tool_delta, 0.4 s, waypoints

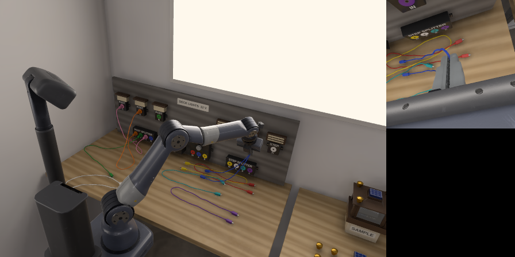R 311 775 1165, 23 86 45, 89 0 -46, 3. Base. Camera 1037, 2 49 87, 100 -4 0

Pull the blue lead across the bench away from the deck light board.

R524381424498507503498 B500500500
